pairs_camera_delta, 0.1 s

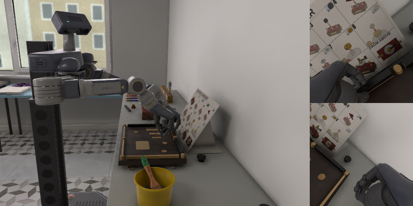R 35 124 969, -1 96 26, 98 -4 20, 0, tips 15 41 124, 24 50 125, 7 50 125, -10 41 60, -21 40 54. L 100 144 1327, -2 97 26, -100 0 -9, 10, tips 15 -34 125, 24 -58 126, 6 -58 126, -10 -42 56, -22 -42 51. Base. Camera 555, 2 -96 -26

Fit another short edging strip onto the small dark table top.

R: position x=+0 y=+0 z=+0 rotation rx=-0.1 ry=+0.0 rz=+0.0 thumb thumb_x=+0 thumb_y=+3 thumb_z=-1 index index_x=-1 index_y=-2 index_z=-1 middle middle_x=+0 middle_y=-1 middle_z=-1 ring ring_x=+0 ring_y=+0 ring_z=+0 little little_x=+0 little_y=+0 little_z=+0 | L: position x=+0 y=+3 z=+2 rotation rx=+0.1 ry=-0.1 rz=+0.0 grip=-10 thumb thumb_x=+3 thumb_y=-26 thumb_z=-10 index index_x=-3 index_y=+14 index_z=-5 middle middle_x=-1 middle_y=+12 middle_z=-6 ring ring_x=-1 ring_y=-1 ring_z=+0 little little_x=+0 little_y=+0 little_z=+0 | base forward=+0 left=+0 turn_left=+0.0
